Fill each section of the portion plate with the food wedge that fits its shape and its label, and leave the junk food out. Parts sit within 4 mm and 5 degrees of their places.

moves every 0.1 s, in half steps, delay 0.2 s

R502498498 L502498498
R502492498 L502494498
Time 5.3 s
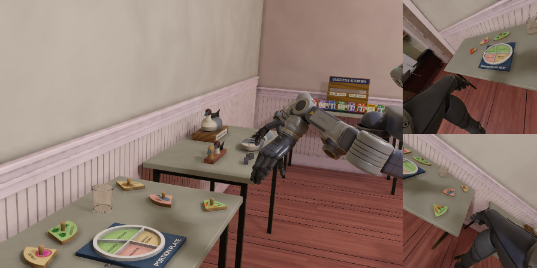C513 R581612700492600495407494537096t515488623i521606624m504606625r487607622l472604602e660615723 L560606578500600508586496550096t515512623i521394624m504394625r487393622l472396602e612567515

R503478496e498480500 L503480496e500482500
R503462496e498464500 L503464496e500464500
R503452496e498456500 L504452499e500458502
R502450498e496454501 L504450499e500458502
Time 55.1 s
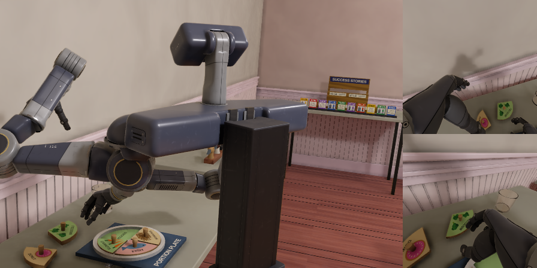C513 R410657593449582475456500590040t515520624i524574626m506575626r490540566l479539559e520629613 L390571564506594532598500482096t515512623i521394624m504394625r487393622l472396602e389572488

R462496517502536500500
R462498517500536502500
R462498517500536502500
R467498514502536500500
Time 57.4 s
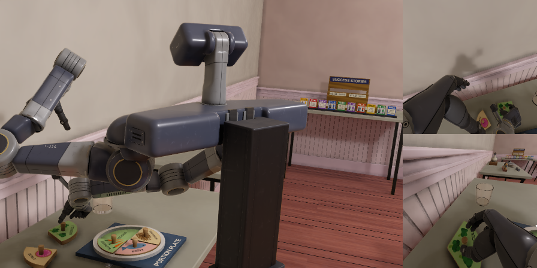C513 R390662604445582518530500595040t515520624i524574626m506575626r490540566l479539559e485618590 L390571564506594532598500482096t515512623i521394624m504394625r487393622l472396602e389572488

R496522499t500504500i500494500m500494500
R500522500t500504500i500494500m500494500
R502518500t500505500i500494500m500494500
R502510500t500505500i500494500m500494500
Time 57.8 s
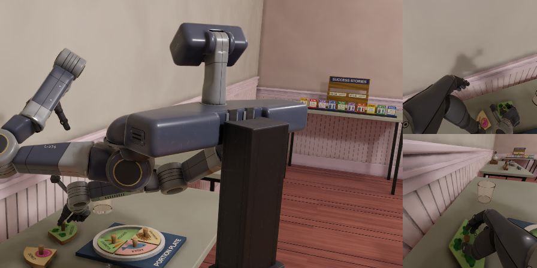C513 R388666604444581518530500595026t515526625i524566626m506567626r490540566l479539559e483617589 L390571564506594532598500482096t515512623i521394624m504394625r487393622l472396602e389572488

R502504498t500505500i500494500m500494500
Rt499505500i500493500m500494500
Rt499500499i500499499m500493499
Rt500506498i499496498m500497498
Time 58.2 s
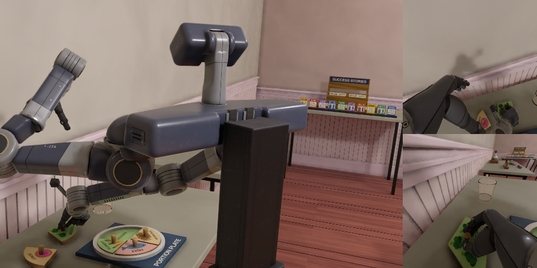C513 R388669604444581518530500595014t516531625i524559626m506559626r490540566l479539559e483617587 L390571564506594532598500482096t515512623i521394624m504394625r487393622l472396602e389572488

Rt501512497i498495498m500497497r500500497l500501498
R504500501500498500500t501515496i498495498m500497497l501500497
Rt501511497r500500497l501501497
R504498501i499494498r500500497l501501498
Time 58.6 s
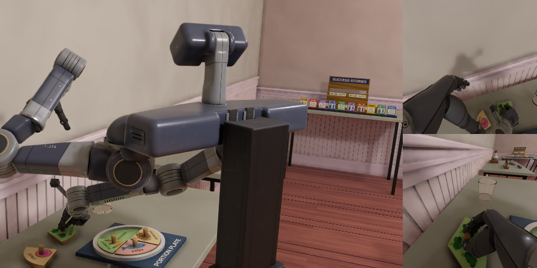C513 R388670604444581518530500595011t515531624i524557626m506557626r490540565l479539559e483617587 L390571564506594532598500482096t515512623i521394624m504394625r487393622l472396602e389572488

Rr500500497l500500498
Rm500495498r500500497l500500498
Rr500500497l500500498
R502494500t500511497l500501498
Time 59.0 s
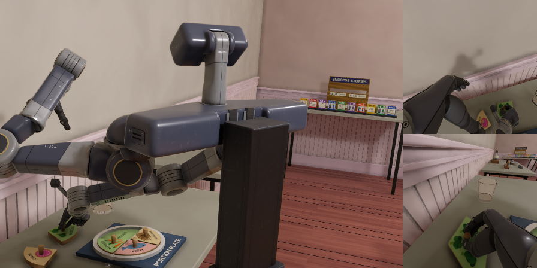C513 R388670604444581517529500596011t516532624i524557626m506558625r490540561l479540555e483617588 L390571564506594532598500482096t515512623i521394624m504394625r487393622l472396602e389572488

R502486500r500501498l500501498
R504472501r500501498l500501498
R504458499t501512497
R504452499m499494498r499501499l500501499
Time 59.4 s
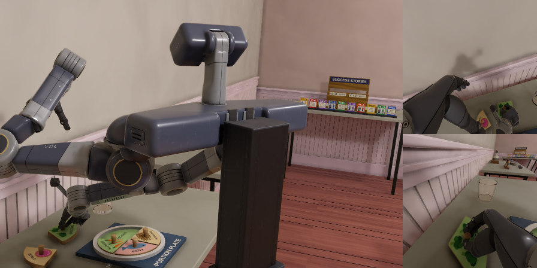C513 R388668604444581517529500596011t515532624i524557626m507558625r490540558l478541553e483617588 L390571564506594532598500482096t515512623i521394624m504394625r487393622l472396602e389572488

R504452501i499493498
R502462500t502512496r500502499
R502476500t502513496m500494497
R504488499
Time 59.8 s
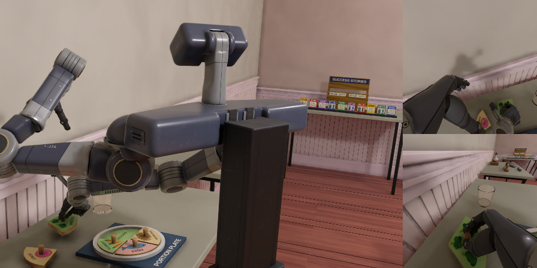C513 R388659604444581517529500596010t515532624i524557626m506558626r490542557l478542551e484616591 L390571564506594532598500482096t515512623i521394624m504394625r487393622l472396602e389572488

Ri498493497
hold
hold
R504492501500496500500
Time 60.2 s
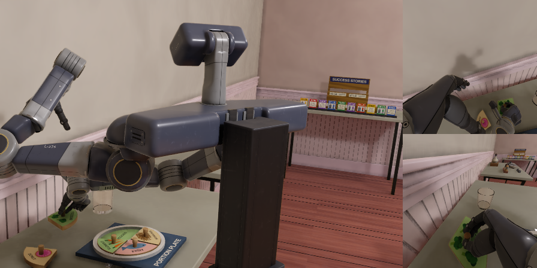C513 R388656604444581517529500596010t515532624i525557626m506557625r490543556l478542551e483615591 L390571564506594532598500482096t515512623i521394624m504394625r487393622l472396602e389572488

R508484501500490500500
R514480501500480500500
R518478501498470502500e540512548
R524482502498464502500
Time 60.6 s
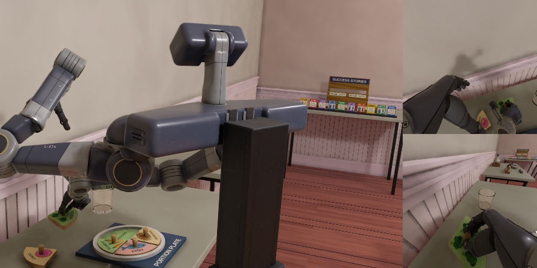C513 R388654604444581515526500597010t515532624i524557625m506557625r490543556l478542551e485615593 L390571564506594532598500482096t515512623i521394624m504394625r487393622l472396602e389572488

R528490501500462500500
R533496500500464500500
R536498501500464502500
R539500499500462502500e566520537
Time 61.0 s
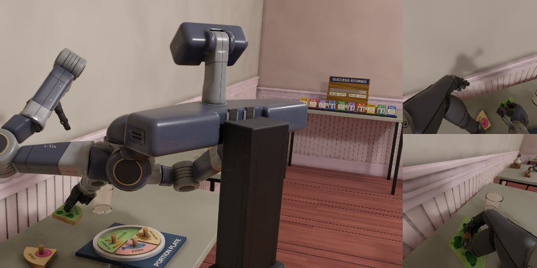C513 R393651604442581500500501600010t515532624i524557625m506557625r490543556l478542551e496620604 L390571565506594532598500482096t515512623i521394624m504394625r487393622l472396602e389572488

R541498499500462500500e567514535
R541498499500464500500e566512529
R541500499498464500500e564510526
R541500499498462500500e563504524
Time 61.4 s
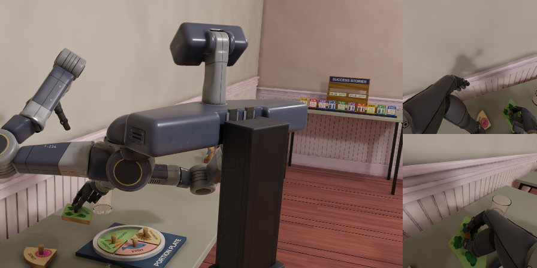C513 R401651603444581483472500596010t515532624i524557625m506557625r490543556l478542551e511624612 L390571564506594532598500482096t515512623i521394624m504394625r487393622l472396602e389572488

R541498499500462500500e559498523
R541498499500462500500e554490524
R539498499498462500500e550484528
R539498499498464500500e546478529
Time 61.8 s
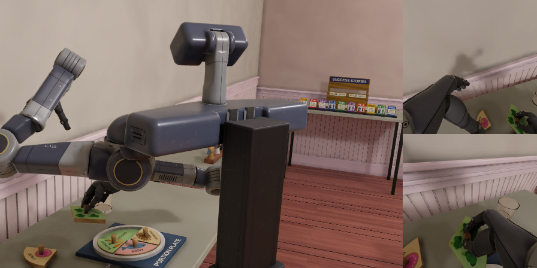C513 R410651603451581468446501584010t515532624i524557625m506557625r490543556l478542551e525626617 L390571564506594532598500482096t515512623i521394624m504394625r487393622l472396602e389572488

R539498497500464500500e542472528
R539500497500462500500e538468527
R539500497500462500500e532468524
R539500499500462500500
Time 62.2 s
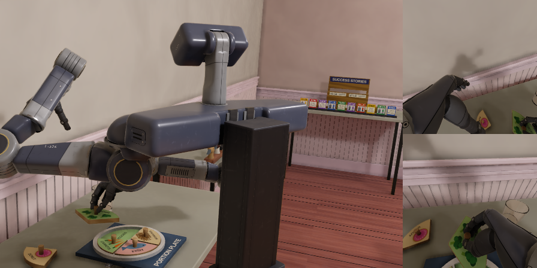C513 R419651602462581455424501565010t515532624i524557625m506557625r490543556l478542551e535621623 L390571565506594532598500482096t515512623i521394624m504394625r487393622l472396602e389572488

R539498497498462500500
R540498495498462500500
R538498495500462500500
R533498496500462500500t502514496
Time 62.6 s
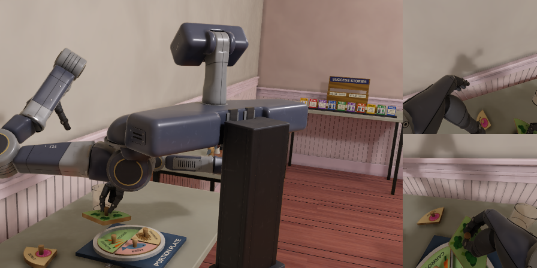C513 R427651601477581446409501541010t515532624i524557625m506557625r490543556l478542551e542616627 L390571565506594532598500482096t515512623i521394624m504394625r487393622l472396602e389572488

R529500495500462500500
R523508494500462500500
R519518495500462500500
R515526497500468500500
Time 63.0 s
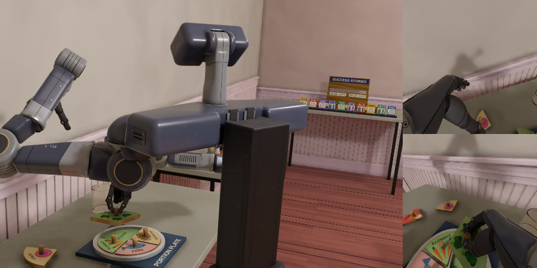C513 R435651601493581441401501514010t515532624i524557625m506557625r490543556l478542551e543615627 L391571565506594532598500482096t515512623i521394624m504394625r487393622l472396602e389572488

R511532496500476500500e476502498
R509530498500486500500
R506522499500494500500
R502510498500498500500
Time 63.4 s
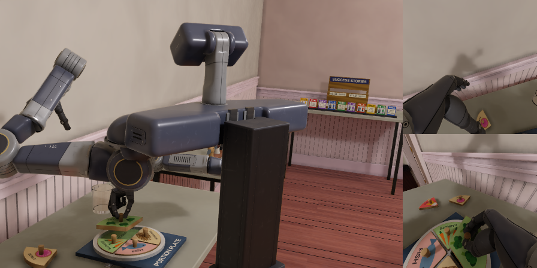C513 R439657600507580441401501489010t515532624i524557625m506557625r490543556l478542551e538617626 L390571565506594532598500482096t515512623i521394624m504394625r487393622l472396602e389572488

hold
hold
hold
hold
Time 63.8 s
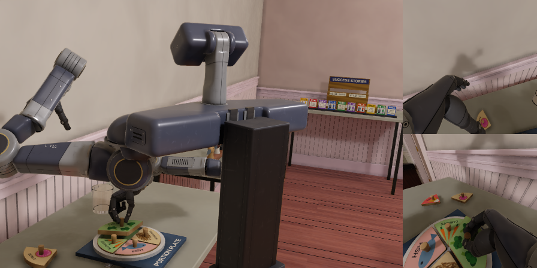C513 R439660600509580441401501486010t515532624i524557625m506557625r490543556l478542551e537618626 L390571564506594532598500482096t515512623i521394624m504394625r487393622l472396602e389572488

R502504500502498498500
R502510500504496499500
R502512500504496499500
R502512500
R502514498
R502516498
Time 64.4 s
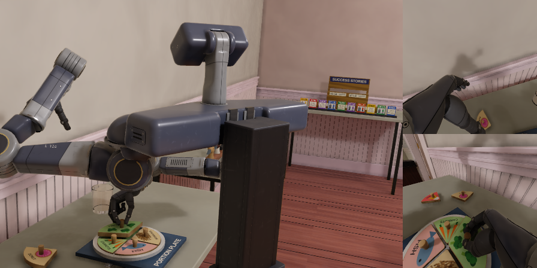C513 R439662600511581443401503484010t515532624i524557625m506557625r490543556l478542551e536617626 L390571565506594532598500482096t515512623i521394624m504394625r487393622l472396602e389572488

R502514498
R502510500
hold
R502500498
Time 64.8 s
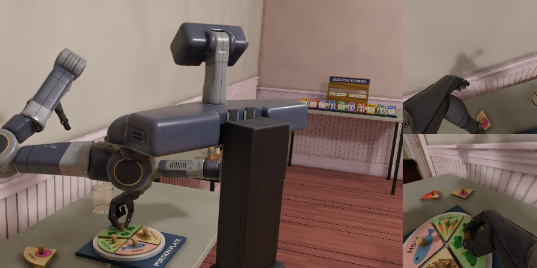C513 R439665600512582443401503484010t515532624i524557625m506557625r490543556l478542551e536619625 L390571565506594532598500482096t515512623i521394624m504394625r487393622l472396602e389572488

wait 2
Rt502511497i499495499m500496499
R502498498t501504499i500498499m500499499
R502496498t500499500i500501500m500501500
R502494500t500498500i500502500m500502500
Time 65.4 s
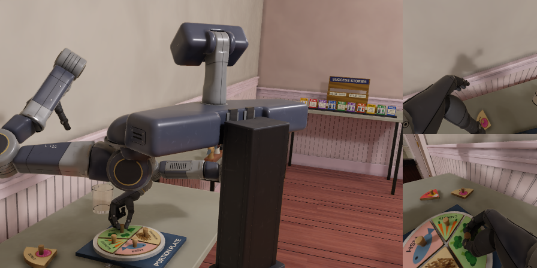C513 R439666600511582443401503484011t516532624i525557626m506558626r490543556l478542551e536619625 L390571564506594532598500482096t515512623i521394624m504394625r487393622l472396602e389572488

R500490500t500497500i500503500m500503500
R502484498t500496500i500504500m500504500
R505468497t500489500i499513500m500513500r500498504l501498502
R509452498t500491500i499513500m500513500r500499504l500499503e505476515
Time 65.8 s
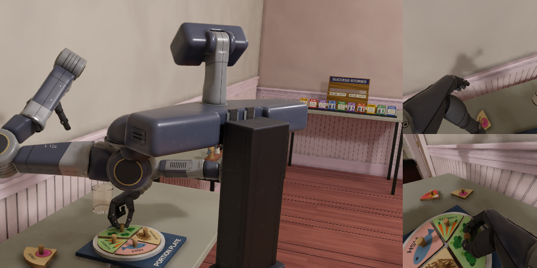C513 R439665600511582443401503484016t516529625i525560626m506561626r490543556l478542551e536619625 L390571565506594532598500482096t515512623i521394624m504394625r487393622l472396602e389572488

R522438492r500498507l500498505e521472518
R539430485l500499503e536478515
R557430478r499500503e551482511
R568436476r500500502l500500502
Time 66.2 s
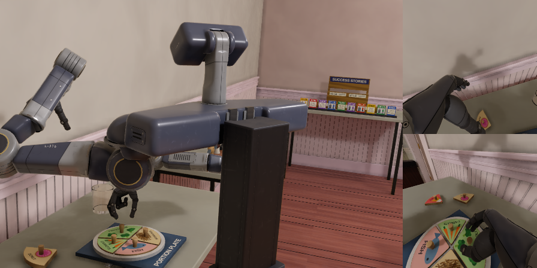C513 R443653599511582444401503484039t515520625i524573626m506574626r490541562l478540555e539615628 L390571565506594532598500482096t515512623i521394624m504394625r487393622l472396602e389572488

R570448474r500500502
R566460476
R550474481r500500501l501500502
R533486488e525494497
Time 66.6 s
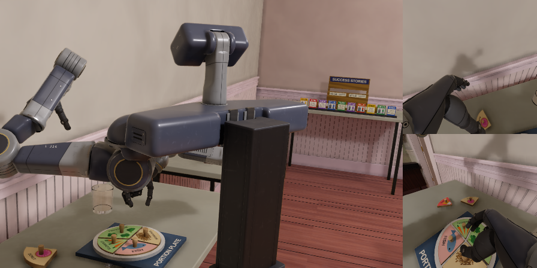C513 R457640594511582444401503484040t515519625i524574626m506574626r490540565l478540558e552612629 L391571564506594532598500482096t515512623i521394624m504394625r487393622l472396602e389573488

R516494493
R505498497
hold
Rl500499500
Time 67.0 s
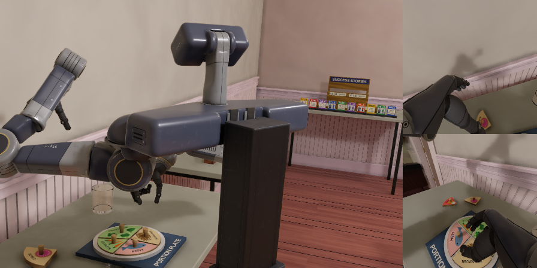C513 R463638592511582444401503484040t515519625i524574626m506574626r490540566l479540559e559611628 L391571565506594532598500482096t515512623i521394624m504394625r487393622l472396602e389572488

hold
hold
hold
R500500498
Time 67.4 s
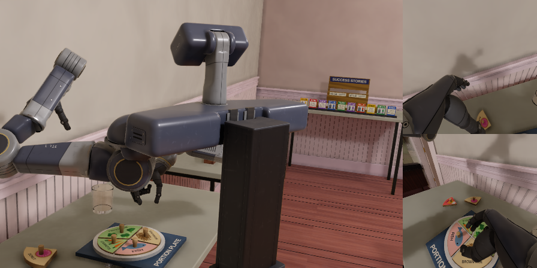C513 R463638592511582443401503484040t515519625i524574626m506574626r490540566l479539559e559611628 L390571565506594532598500482096t515512623i521394624m504394625r487393622l472396602e389572488

hold
hold
hold
hold
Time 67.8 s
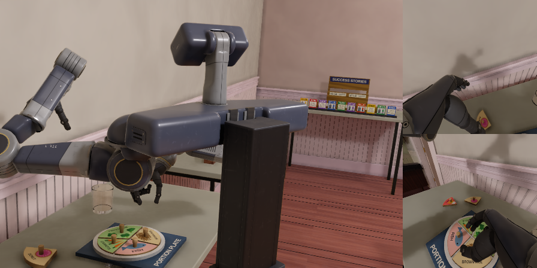C513 R463638592511582443401503484040t515519625i524574626m506574626r490540566l479539559e559611628 L391571565506594532598500482096t515512623i521394624m504394625r487393622l472396602e389572488

done
